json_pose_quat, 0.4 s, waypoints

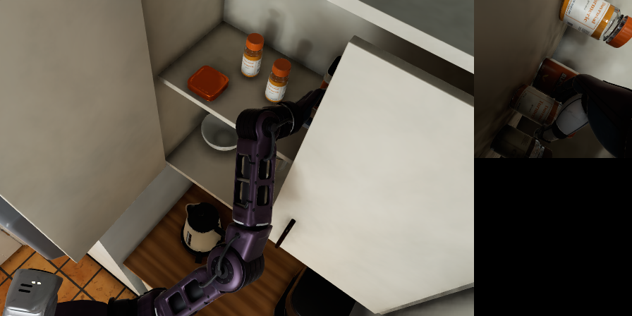R 350 -599 1776, -27 -91 -31, 96 -29 0, 56, tips 13 4 105, 18 73 106, 3 73 105, -10 74 102, -23 75 91. Camera -51 -267 2359, 49 -17 -86, -17 -98 9
{"arm": {"position": [0.350, -0.599, 1.776], "rotation": [0.350, 0.649, 0.484, -0.472], "gripper": 0.056, "thumb": [0.013, 0.004, 0.105], "index": [0.018, 0.073, 0.106], "middle": [0.003, 0.073, 0.105], "ring": [-0.010, 0.074, 0.102], "little": [-0.023, 0.075, 0.091]}}

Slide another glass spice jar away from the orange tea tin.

{"arm": {"position": [0.350, -0.599, 1.777], "gripper": 0.023, "thumb": [0.013, 0.016, 0.104], "index": [0.018, 0.059, 0.105], "middle": [0.003, 0.060, 0.105], "ring": [-0.010, 0.061, 0.102], "little": [-0.023, 0.062, 0.092]}}
